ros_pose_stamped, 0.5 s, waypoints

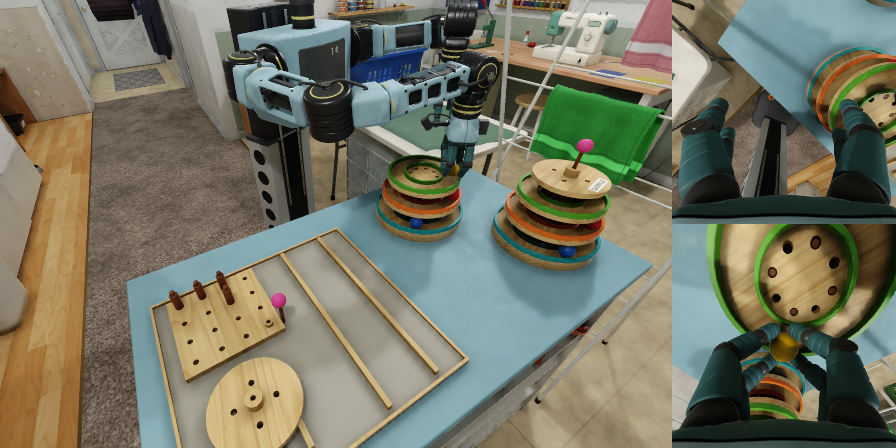R 531 -29 159, 0 -1 -100, -52 86 0, 7, tips 19 -12 130, 19 12 130, -19 13 130, -19 -13 130. L 426 137 223, 0 0 -100, 41 -91 0, 112, tips 19 66 131, 19 -66 131, -19 -66 131, -19 66 131. Base. Camera 728 -740 555, -48 61 -63, 80 60 -3
right_pose: {position: {x: 0.5309, y: -0.0292, z: 0.1594}, orientation: {x: 0.268, y: -0.964, z: 0.002, w: 0.003}}
right_gripper: {position: 0.0072}
right_thumb: {thumb_x: 0.0188, thumb_y: -0.0115, thumb_z: 0.1303}
right_index: {index_x: 0.0186, index_y: 0.0119, index_z: 0.1302}
right_middle: {middle_x: -0.0186, middle_y: 0.0131, middle_z: 0.1303}
right_ring: {ring_x: -0.0186, ring_y: -0.0129, ring_z: 0.1300}
left_pose: {position: {x: 0.4255, y: 0.1374, z: 0.2232}, orientation: {x: -0.978, y: -0.208, z: 0.000, w: 0.000}}
left_gripper: {position: 0.1117}
left_thumb: {thumb_x: 0.0186, thumb_y: 0.0661, thumb_z: 0.1310}
left_index: {index_x: 0.0186, index_y: -0.0661, index_z: 0.1310}
left_middle: {middle_x: -0.0186, middle_y: -0.0661, middle_z: 0.1310}
left_ring: {ring_x: -0.0186, ring_y: 0.0661, ring_z: 0.1310}
base: {forward: 0.0000, left: 0.0000, turn_left: 0.000}

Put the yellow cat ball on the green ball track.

right_pose: {position: {x: 0.5318, y: -0.0297, z: 0.1542}, orientation: {x: 0.266, y: -0.964, z: 0.000, w: 0.000}}
right_gripper: {position: 0.0000}
right_thumb: {thumb_x: 0.0187, thumb_y: -0.0097, thumb_z: 0.1300}
right_index: {index_x: 0.0186, index_y: 0.0075, index_z: 0.1288}
right_middle: {middle_x: -0.0186, middle_y: 0.0090, middle_z: 0.1293}
right_ring: {ring_x: -0.0186, ring_y: -0.0088, ring_z: 0.1288}
left_pose: {position: {x: 0.4255, y: 0.1373, z: 0.2232}, orientation: {x: -0.978, y: -0.208, z: 0.000, w: 0.001}}
base: {forward: -0.0002, left: 0.0002, turn_left: 0.000}
